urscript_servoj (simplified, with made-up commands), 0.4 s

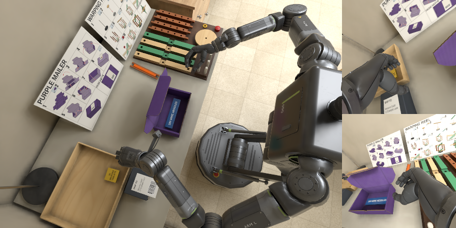R joints 19 69 -34 119 56 -23 79, 460 -209 170, 20 82 -54, 97 -23 1, 26, tips 15 27 124, 21 67 125, 4 68 125, -13 68 121, -28 70 109. L joints 54 44 -48 92 40 -71 38, 587 274 137, 6 0 -100, -100 -3 -6, 71, tips 15 -4 124, 21 -89 125, 4 -90 125, -12 -90 122, -28 -92 108. Torso joints 323. Base. Camera 400 316 999, 9 -30 -95, -95 -30 0
right: servoj([0.3289, 1.2082, -0.5941, 2.0722, 0.9726, -0.3967, 1.3808])
right: rq_move(186)
right: set_thumb([0.015, 0.027, 0.124])
right: set_index([0.021, 0.067, 0.125])
right: set_middle([0.004, 0.068, 0.125])
right: set_ring([-0.013, 0.068, 0.121])
right: set_little([-0.028, 0.070, 0.109])
left: servoj([0.9342, 0.7758, -0.8377, 1.6117, 0.6931, -1.2331, 0.6641])
left: rq_move(67)
left: set_thumb([0.015, -0.004, 0.124])
left: set_index([0.021, -0.089, 0.125])
left: set_middle([0.004, -0.090, 0.125])
left: set_ring([-0.012, -0.090, 0.122])
left: set_little([-0.028, -0.092, 0.108])
set_torso([0.323])
set_base([0.000, 0.000, 0.0000])

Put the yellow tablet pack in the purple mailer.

right: servoj([0.3293, 1.2081, -0.5945, 2.0720, 0.9735, -0.3965, 1.3800])
right: set_middle([0.004, 0.068, 0.126])
left: servoj([1.0339, 0.7016, -0.8161, 1.2053, 0.7781, -1.0546, 0.3886])
left: set_little([-0.027, -0.092, 0.109])
set_base([0.000, 0.000, 0.0004])
